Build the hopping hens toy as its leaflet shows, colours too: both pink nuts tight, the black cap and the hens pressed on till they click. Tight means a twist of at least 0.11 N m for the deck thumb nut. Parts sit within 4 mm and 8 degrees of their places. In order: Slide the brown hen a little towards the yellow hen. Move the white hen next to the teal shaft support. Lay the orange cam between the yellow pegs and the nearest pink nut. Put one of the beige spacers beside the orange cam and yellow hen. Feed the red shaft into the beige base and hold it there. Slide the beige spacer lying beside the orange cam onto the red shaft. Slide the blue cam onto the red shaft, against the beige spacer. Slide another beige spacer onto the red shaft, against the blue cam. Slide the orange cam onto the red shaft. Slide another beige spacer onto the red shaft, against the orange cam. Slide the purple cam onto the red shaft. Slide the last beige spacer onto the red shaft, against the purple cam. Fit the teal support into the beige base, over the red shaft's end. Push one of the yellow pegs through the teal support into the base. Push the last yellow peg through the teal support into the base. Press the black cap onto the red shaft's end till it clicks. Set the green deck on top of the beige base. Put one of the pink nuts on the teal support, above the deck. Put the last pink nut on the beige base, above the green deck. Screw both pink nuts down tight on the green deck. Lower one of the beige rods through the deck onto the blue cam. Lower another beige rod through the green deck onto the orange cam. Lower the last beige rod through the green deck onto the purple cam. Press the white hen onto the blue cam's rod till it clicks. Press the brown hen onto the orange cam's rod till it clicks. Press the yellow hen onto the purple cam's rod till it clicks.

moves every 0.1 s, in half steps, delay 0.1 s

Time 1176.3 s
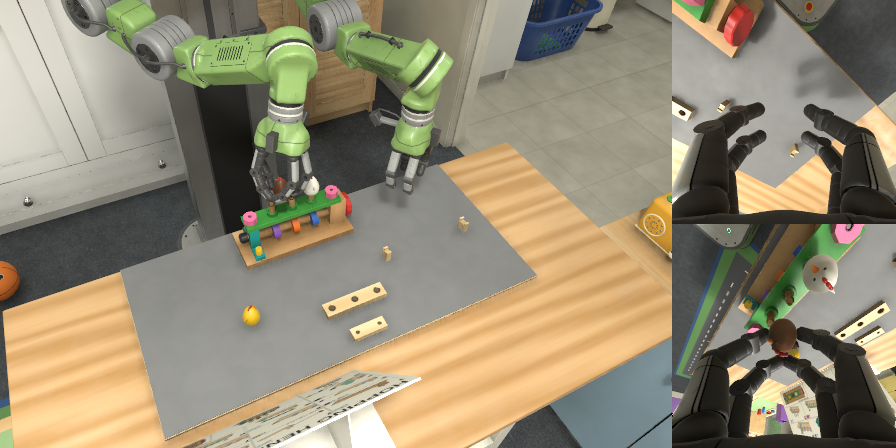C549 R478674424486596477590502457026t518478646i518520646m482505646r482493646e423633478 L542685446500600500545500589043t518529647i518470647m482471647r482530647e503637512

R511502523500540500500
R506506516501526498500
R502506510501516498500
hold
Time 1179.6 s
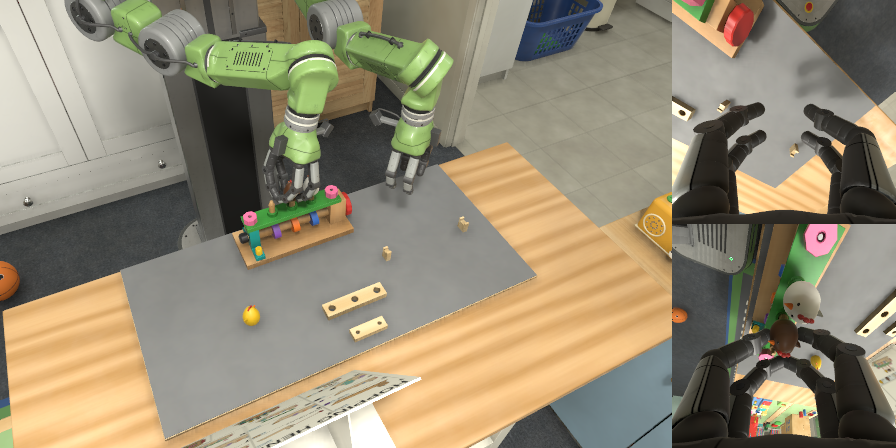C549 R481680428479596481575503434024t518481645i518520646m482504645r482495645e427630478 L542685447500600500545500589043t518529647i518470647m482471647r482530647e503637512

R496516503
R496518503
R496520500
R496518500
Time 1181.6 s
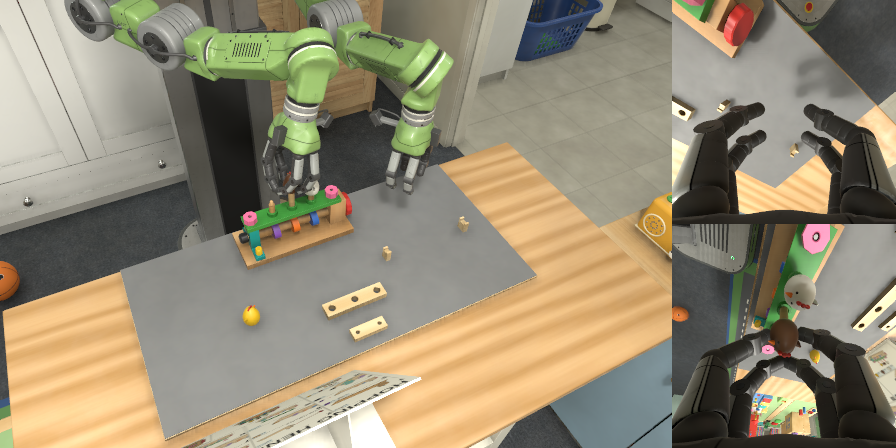C549 R481675428479596481575503434024t518481645i518521646m482504645r482495645e427627477 L542685446500600500545500589043t518529647i518470647m482471647r482530647e503637512

R497506501t501525489i500461479m500466476r500534477
R499514502t501519493i500469486m500473483r500527484
R497516501t500515494i501474489m500478487r500522488
R499516502t500513496i501478492m500481490r500519491
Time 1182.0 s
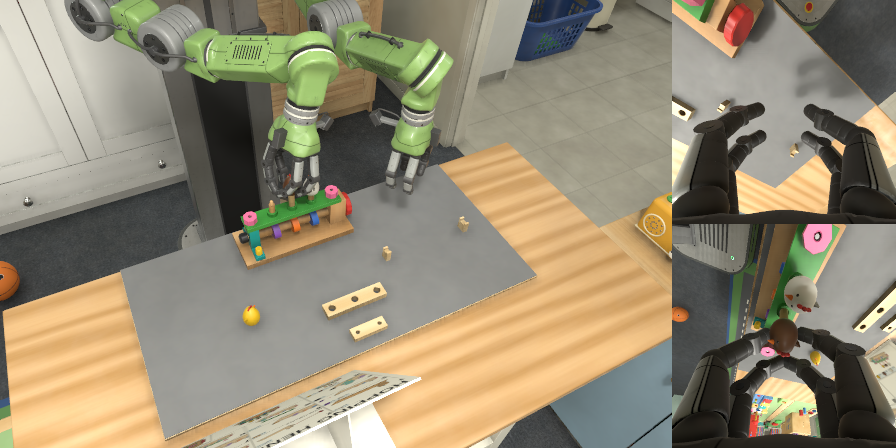C549 R481677428479596481575503434025t519480646i518520646m482504645r482494645e427628477 L542685447500600500545500589043t518529647i518470647m482471647r482530647e503637512

R496514503t500512496i501481493m500484492r500516492
R496514503t500510497i501484495m500486493r500515493
R497508501i501486495m500487493r500513493
R499504502t500509497i501487496m500488494r500512494
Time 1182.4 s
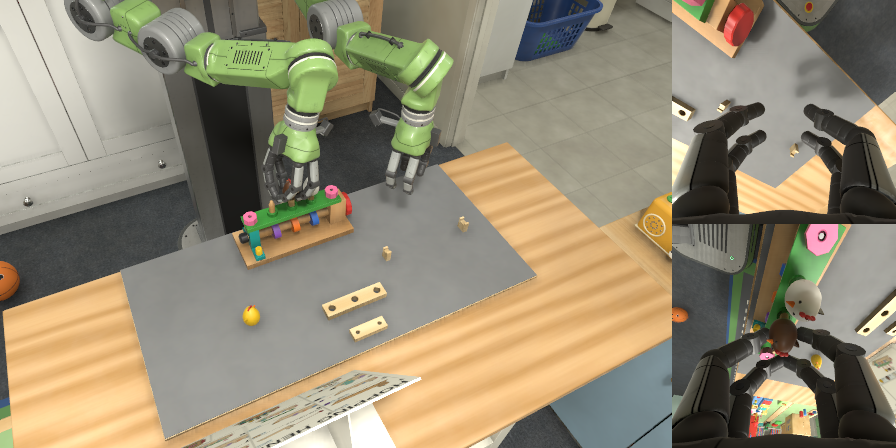C549 R481680428479596481575504434026t518479646i518520646m482504646r482494646e427629478 L542685446500600500545500589043t518529647i518470647m482471647r482530647e503637512

Ri501488496
Ri501488496m500489494r500511495
Rt500508497i501489496m500489495
Ri502489496m500490495r500510495
Rt500506499i501491498m500492497r500508497
Rt500502500i500497500m500497499r500503499
Rt500499500i500501500m500501500r500499500
Ri500501500r500499500
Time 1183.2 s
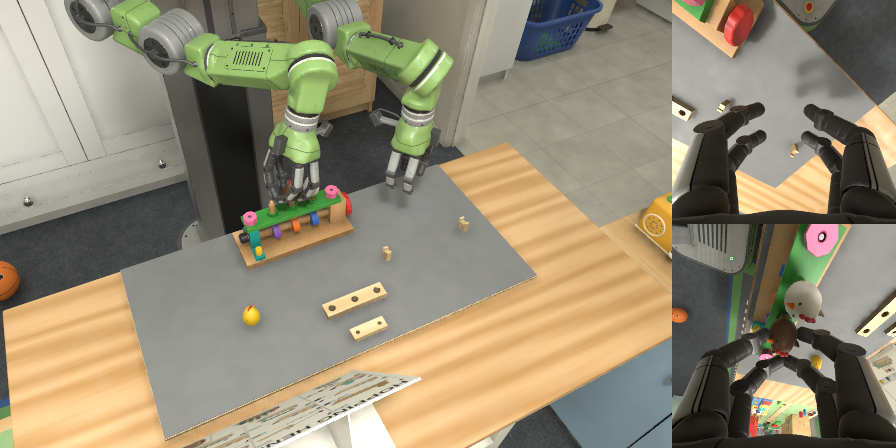C549 R481680428479596481575503434028t518478647i518521647m482505646r482493646e427630478 L542685446500600500545500589043t518529647i518470647m482471647r482530647e503637512

Rt500498500i500502500m500502500r500498500
Rt500498500i500502500m500502500r500498500
Rt500494500i500505500m500507500r500493500
Rt500490500i500510500m500518500r500482500
Rt500492500i500508500m500520500r500481500
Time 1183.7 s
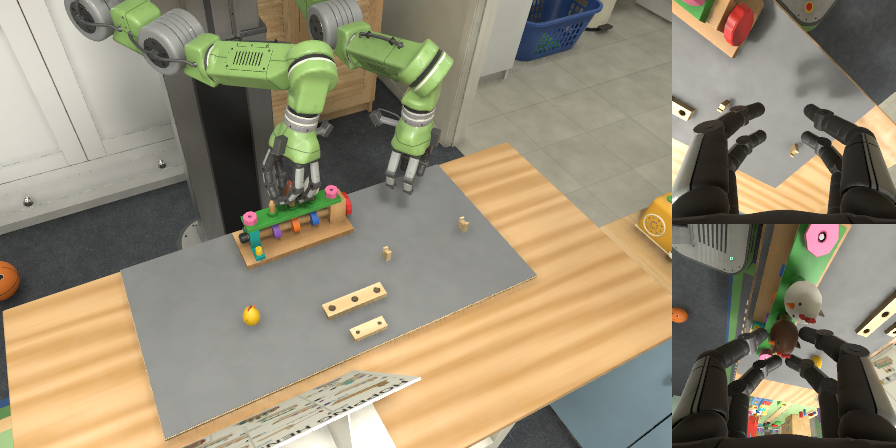C549 R481680428479596481575503434037t518473647i518526647m482510646r482488646e427630478 L542685446500600500545500589043t518529647i518470647m482471647r482530647e503637512

Rt500497500i500503500m500516500
Rt500502500i500499500
Rt500503500
hold
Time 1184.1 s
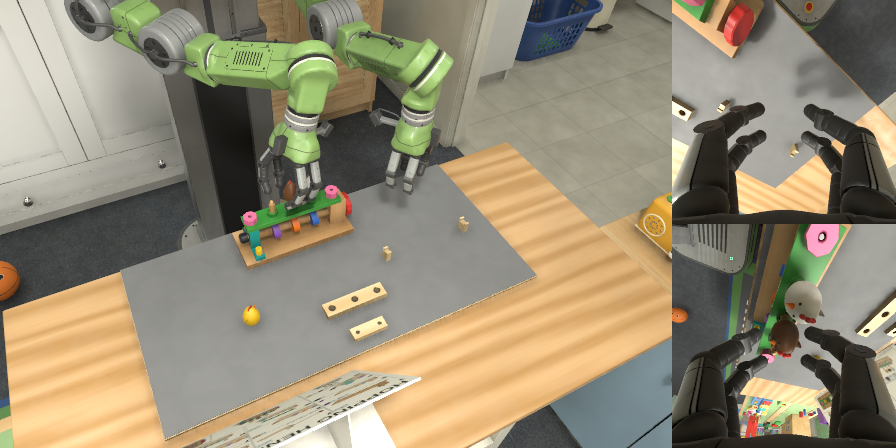C549 R481680429479596481575503434046t518469647i518531647m482528646r482471646e427630478 L542685446500600500545500589043t518529647i518470647m482471647r482530647e503637512

hold
hold
R497480501
R497456501
R498428499
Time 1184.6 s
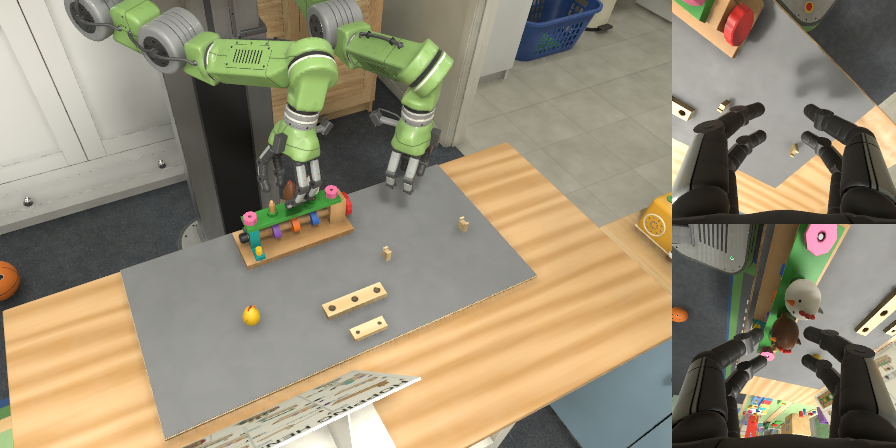C549 R481677428479596481575503434044t518470647i518530647m482529646r482471646e427629478 L542685446500600500545500589043t518529647i518470647m482471647r482530647e503637512

R496412494500504500500
R494414466500512500500
R490430433500522500500
R488458405500530500500
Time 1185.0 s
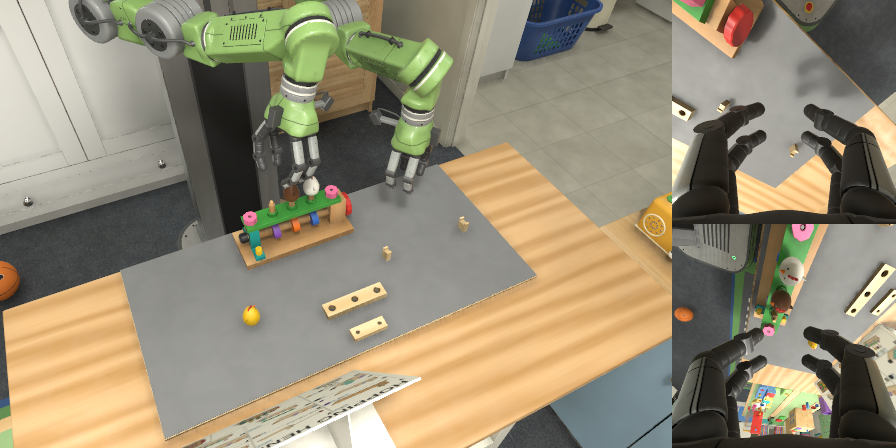C549 R480661424478596482571503430044t518470647i518530647m482529646r482471646e429620476 L541685447500600500545500589043t518529647i518470647m482471647r482530647e503637512

R485482393499536497500
R481496387499540497500
R476498389497542496500
R464498394496548498500
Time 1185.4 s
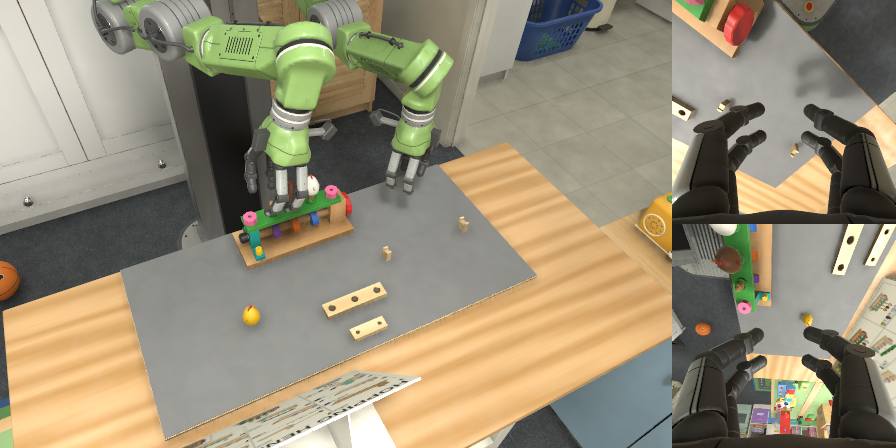C549 R477657401475596489550503413044t518470647i518530647m482529646r482471646e436613462 L542685446500600500545500589043t518529647i518470647m482471647r482530647e503637512

R456500403496554498500
R447510421495558497500
R444526442495556497500
R455558465496542498500
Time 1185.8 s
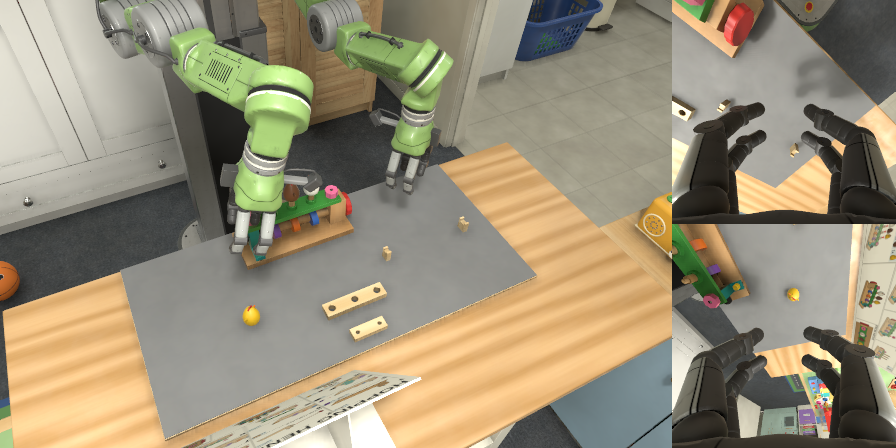C549 R468659383473596498513502401044t518470647i518530647m482529646r482471646e438607446 L542685446500600500545500589043t518529647i518470647m482471647r482530647e503637512

R472586480496526498500
R486604493496514498500
R494606499
R499604502
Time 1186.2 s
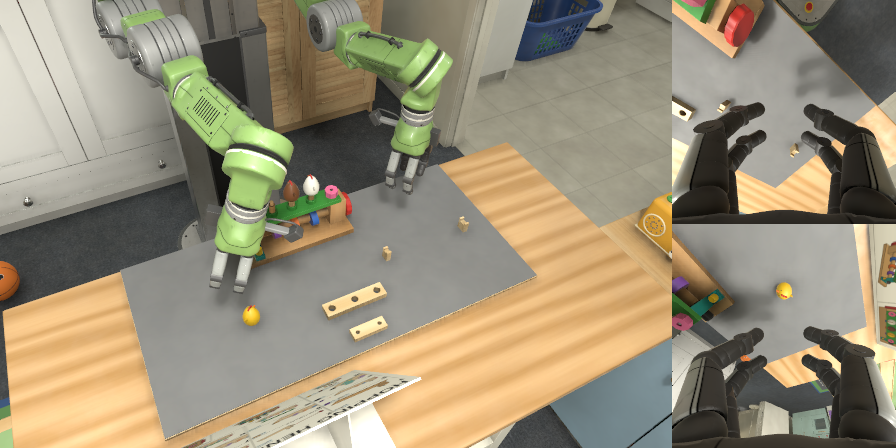C549 R462676379474596502495501400044t518470647i518530647m482529646r482471646e435613442 L541685446500600500545500589043t518529647i518470647m482471647r482530647e503637512

R501600503
R500580504
R498558504
R501532503
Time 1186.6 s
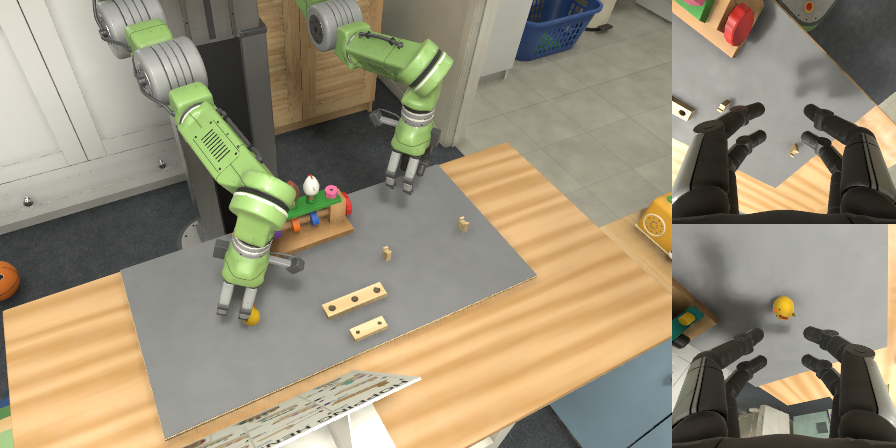C549 R462695379474596502495501400044t518470647i518530647m482529646r482471646e435622441 L542685446500600500545500589043t518529647i518470647m482471647r482530647e503637512

R501514503
hold
hold
hold
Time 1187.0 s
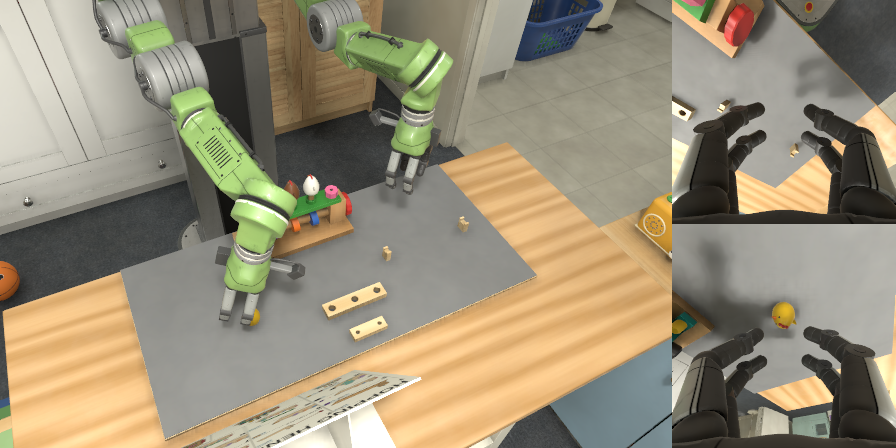C549 R463698379474597501495500400044t518470647i518530647m482529646r482471646e436624441 L541685446500600500545500589043t518529647i518470647m482471647r482530647e503637512

hold
hold
R498498504
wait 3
R499514502
R499530502
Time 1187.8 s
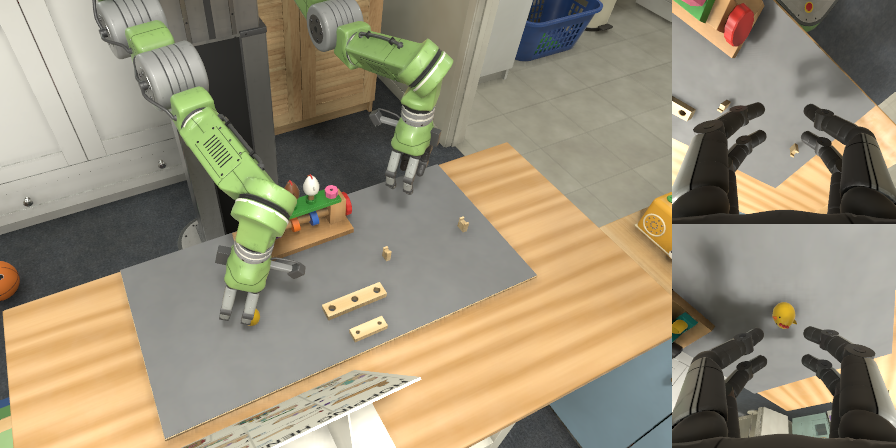C549 R463698379474597501496500400044t518470647i518530647m482529646r482471646e435624442 L541685446500600500545500589043t518529647i518470647m482471647r482530647e503637512

R496538503
R499538502
R499532502
R499522502
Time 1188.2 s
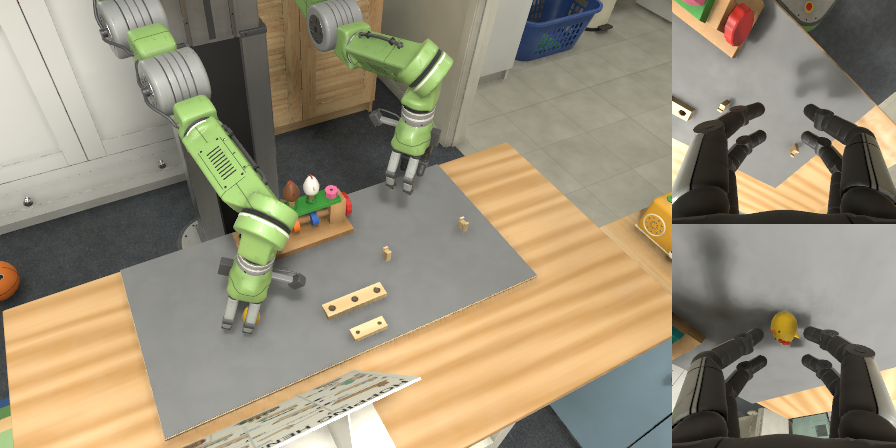C549 R463706379474596501495500400044t518470647i518530647m482529646r482471646e436627440 L541685446500600500545500589043t518529647i518470647m482471647r482530647e503637512

R499510502
R496504503500498500500
hold
hold
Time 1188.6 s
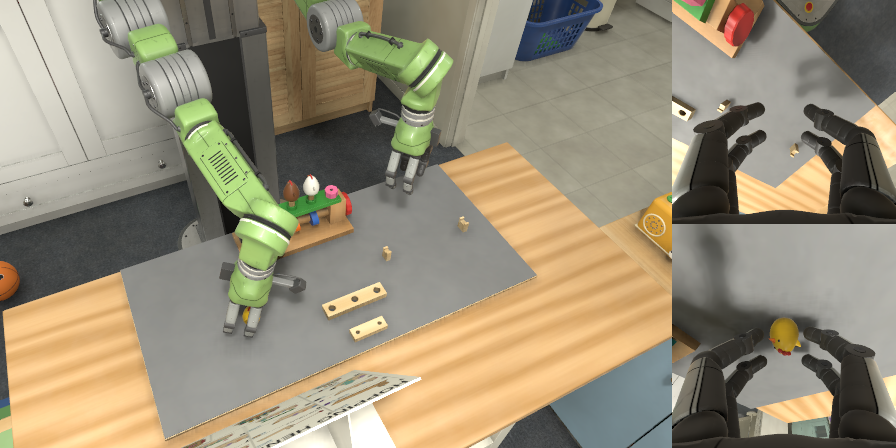C549 R463709379474596501496500400044t518470647i518530647m482529646r482471646e436627440 L541685446500600500545500589043t518529647i518470647m482471647r482530647e503637512

hold
Rt500503500i500497500m500497500r500502500
Rt500505500i500494500m500495500r500505500
Rt500505500
Rt500505500i500494500m500495500r500505500
Rt500505500i500494500m500495500r500504500
